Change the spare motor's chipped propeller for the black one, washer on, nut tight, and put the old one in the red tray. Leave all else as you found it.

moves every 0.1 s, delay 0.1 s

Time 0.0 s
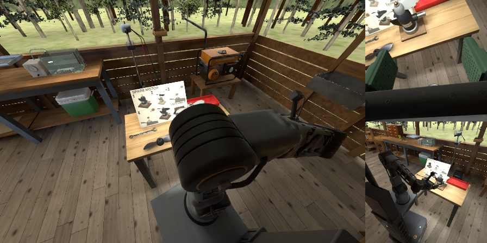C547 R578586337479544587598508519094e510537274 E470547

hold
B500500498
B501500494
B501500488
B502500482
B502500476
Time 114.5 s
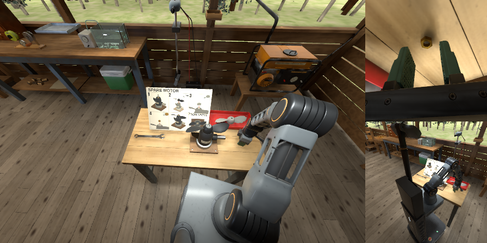C553 R598679341500600500453500412038e576559299 E517553

R500506500
R501511500500500500490
R501514500
R500514500
R500512500
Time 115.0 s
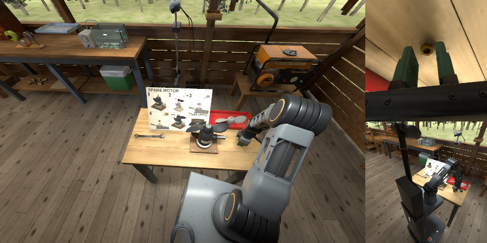C553 R598684341500600500453500412028e577563302 E517553

R500508500
hold
R500501500500501500500
hold
R500500500500500500500
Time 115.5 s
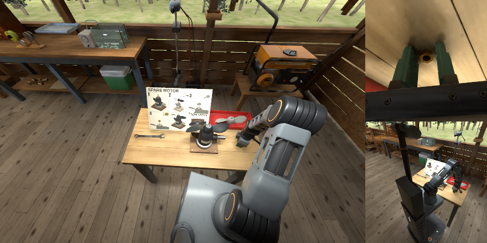C553 R598687341500600500453500412028e578564303 E517553

R500500500500500500485
hold
hold
hold
hold
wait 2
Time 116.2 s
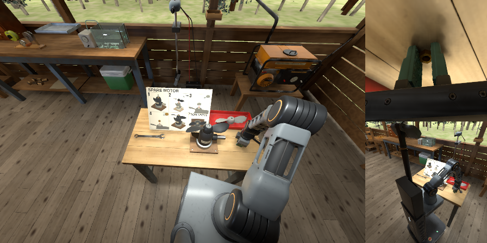C553 R598687341500600500452500412016e578564303 E517553

hold
R500500500500500500495
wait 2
R500490500500499500500
R500478500500498500500
R499464500500494500500
R498454501500490500500
R497447502500485500500
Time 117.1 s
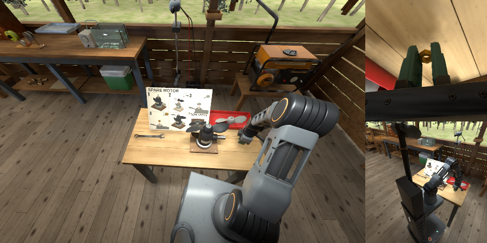C553 R598670342500600500463500407016e574555296 E517553

R494444502500481500500
R490444503499477500500
R485444504499473500500
R478447504500468500500
R472451503500464500500
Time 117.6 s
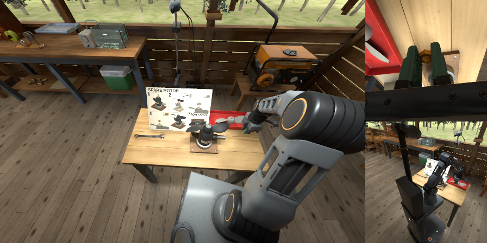C553 R591643343501600500505500400016e564543281 E517553

R464456502499462500500
R457462502499461500500
R450470501500460501500
R446478501500460501500
R444486500500462500500
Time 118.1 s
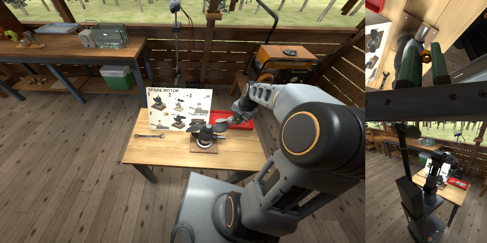C553 R568624345500600500570500429016e553537270 E517553

R443492498500464500500
R445498498500466501500
R450503498499469501500
R462507498500476501500
R475508499500483501500
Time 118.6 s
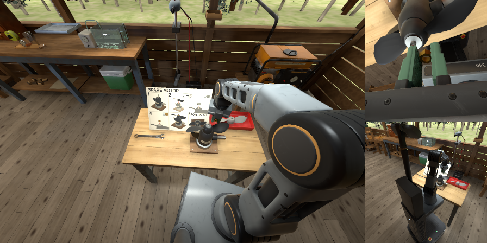C553 R540623344500600500598500482016e548536268 E517553

R488505499500491500500
R497502500500497500500
hold
hold
R500501501
